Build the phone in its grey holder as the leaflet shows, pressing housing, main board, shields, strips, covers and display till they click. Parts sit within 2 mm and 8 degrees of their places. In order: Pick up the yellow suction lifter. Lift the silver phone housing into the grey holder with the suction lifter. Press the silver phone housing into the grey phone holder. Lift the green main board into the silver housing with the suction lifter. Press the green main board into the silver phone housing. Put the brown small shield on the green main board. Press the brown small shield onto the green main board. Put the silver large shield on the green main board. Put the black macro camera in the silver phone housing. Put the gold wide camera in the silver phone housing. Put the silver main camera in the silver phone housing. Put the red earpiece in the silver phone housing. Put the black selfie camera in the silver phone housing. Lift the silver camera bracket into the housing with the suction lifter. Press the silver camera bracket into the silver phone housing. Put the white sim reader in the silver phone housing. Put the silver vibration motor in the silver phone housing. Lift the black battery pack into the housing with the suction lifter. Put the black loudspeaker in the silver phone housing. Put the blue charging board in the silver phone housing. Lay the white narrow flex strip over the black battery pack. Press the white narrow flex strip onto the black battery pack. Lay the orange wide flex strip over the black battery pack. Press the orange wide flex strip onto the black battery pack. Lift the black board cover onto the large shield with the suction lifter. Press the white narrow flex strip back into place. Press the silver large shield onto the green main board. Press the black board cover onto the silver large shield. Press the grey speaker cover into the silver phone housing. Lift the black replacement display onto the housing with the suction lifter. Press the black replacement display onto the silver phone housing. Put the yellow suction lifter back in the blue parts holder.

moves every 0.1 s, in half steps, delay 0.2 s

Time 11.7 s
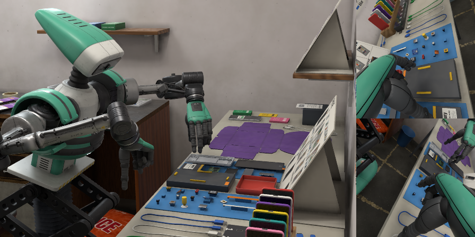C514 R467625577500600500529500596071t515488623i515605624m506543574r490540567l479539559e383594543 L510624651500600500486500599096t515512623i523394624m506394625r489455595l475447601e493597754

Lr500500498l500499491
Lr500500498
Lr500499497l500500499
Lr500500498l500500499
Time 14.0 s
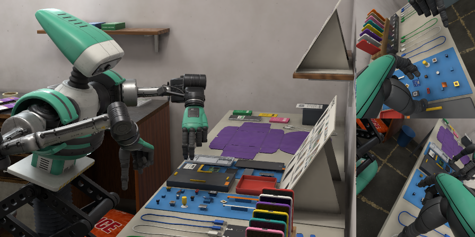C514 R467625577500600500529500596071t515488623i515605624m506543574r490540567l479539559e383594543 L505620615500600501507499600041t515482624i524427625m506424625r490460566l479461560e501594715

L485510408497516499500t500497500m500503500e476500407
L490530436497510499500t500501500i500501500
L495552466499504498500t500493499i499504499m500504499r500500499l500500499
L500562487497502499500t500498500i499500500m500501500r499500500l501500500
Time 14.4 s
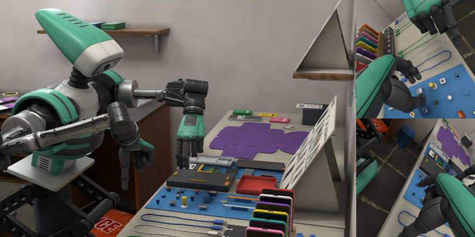C514 R466625577500600500529500596071t515488623i515605624m506543574r490540567l479539559e383594543 L502622594499600501519499598029t515476624i524433625m506432625r490460566l479461560e497594696

L499562498t500495499i500502499m500502499r500500499
L500556500t500501500i501498500m500499500r500500501
L500546500
L498526501i500498501
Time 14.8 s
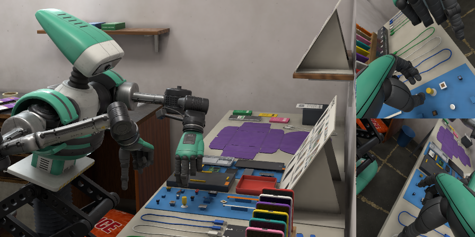C514 R467625577500600500529500596071t515488623i515605624m506543574r490540567l479539559e383594543 L502633592500600500521500598024t515473624i523434625m506434625r490460566l479461559e497600696

hold
hold
hold
hold
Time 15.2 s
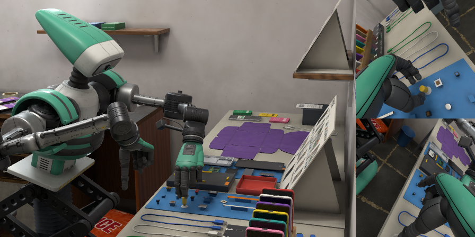C514 R467625577500600500529500596071t515488623i515605624m506543574r490540567l479539559e383594543 L502640592500600500521500598026t515474624i524432626m506433625r490460566l479461560e497603696

hold
hold
hold
hold
hold
hold
hold
hold
hold
L500500500
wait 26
L501512502
L501524502e499504504
L501526502
L501518502
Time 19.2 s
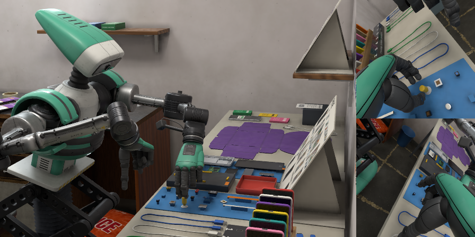C514 R466625577500600500529500596071t515488623i515605624m506543574r490540567l479539559e383594543 L502641592500600500521500598026t515474624i524432626m506433625r490460566l479461560e497604696

L501512502
hold
hold
hold
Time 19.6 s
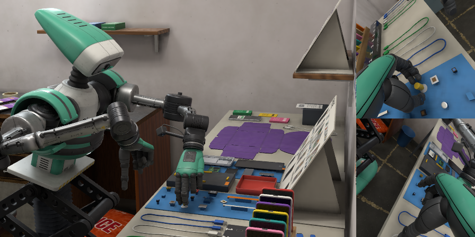C514 R467625577500600500529500596071t515488623i515605624m506543574r490540567l479539559e383594543 L502645592500600500521500598026t515474624i524432626m506433625r490460566l479461560e497605697

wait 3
Lt500498501i500504500m500502501
Lt500496501i500506500m500504501
Li500506500m500505500
Lt500494500i500506500m500506500
Lt500494500i500506500m500506500
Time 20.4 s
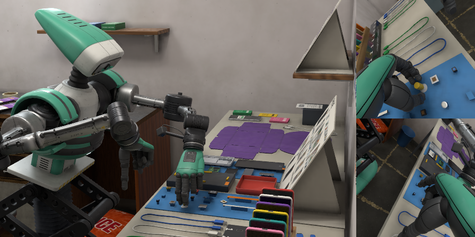C514 R467625577500600500529500596071t515488623i515605624m506543574r490540567l479539559e383594543 L502645592500600500521500598022t515472625i524435626m506435626r490460566l479461560e497605697

Lt500494500i500506500m500505500
Lt500494500i500506500m500506500
Lt500499499i500502499m500506499
Lm500506500
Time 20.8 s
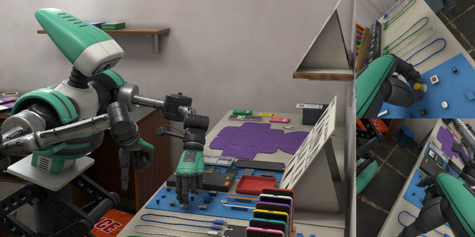C514 R467625577500600500529500596071t515488623i515605624m506543574r490540567l479539559e383594543 L502645592500600500521500598009t515466625i524442626m506442626r490460566l479461560e497605697

Lt501491497i499506498m500502498r500500499l500500499
Lt501484496i499508498m500502498r500500497l500500498
Lt501482495m500503497l500500497
Lt501485495i498508497m500505497r500500497
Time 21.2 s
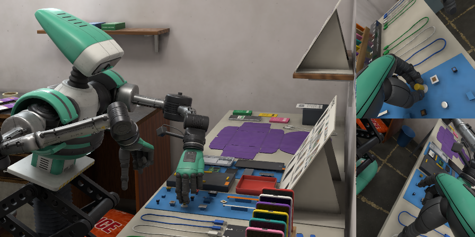C514 R467625577500600500529500596071t515488623i515605624m506543574r490540567l479539559e383594543 L502645592500600500521500598007t515467625i524444625m506446626r490460566l479461560e497605697

Lt502487496i497509497r500500497l501500497
Lr500500497
L498498501r500500497l501499498
L498486501t503487496i497510496r500500497l500500498
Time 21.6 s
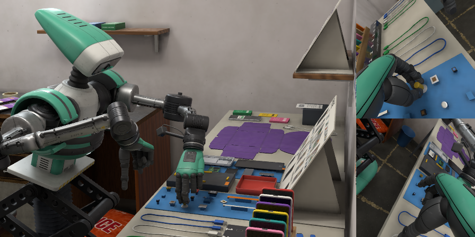C514 R467625577500600500529500596071t515488623i515605624m506543574r490540567l479539559e383594543 L502645592500600500521500598004t514463624i525443626m506444625r490460562l479461556e497605697

L500470500
L499458498r500499497l500500498
L499454503
L504456518500496500500
